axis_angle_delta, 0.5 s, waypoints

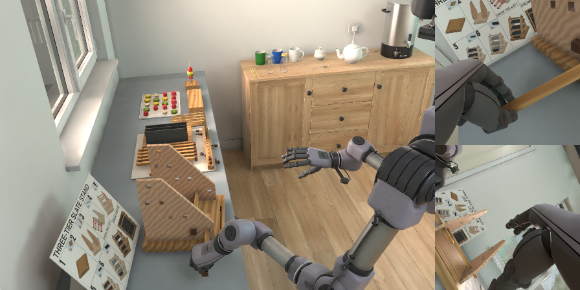R 597 -7 214, 64 57 -51, 2 66 75, 96, tips 15 -12 123, 26 105 124, 5 106 125, -16 106 122, -40 102 103. L 521 452 81, 18 -8 -98, -60 -80 -4, 8, tips 15 -36 124, 22 -59 125, 5 -59 125, -12 -43 56, -28 -40 51. Base. Camera -323 930 1083, 72 -48 -50, -58 -81 -6

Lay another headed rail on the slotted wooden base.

right position: 0.0 0.0 0.1; rotation: 0.28 0.25 0.93 0.1; thumb: 0.0 0.0 0.0; index: 0.0 0.0 0.0; ring: 0.0 0.0 0.0
left position: 8.9 -6.6 0.1; rotation: 0.51 -0.86 0.11 0.1; gripper: 0.0; thumb: 0.4 -3.1 -1.5; index: -0.2 1.9 -0.8; middle: 0.0 1.6 -0.8; ring: 0.0 0.0 0.0; little: 0.0 0.1 0.0
base: 0.0 0.0 0.0
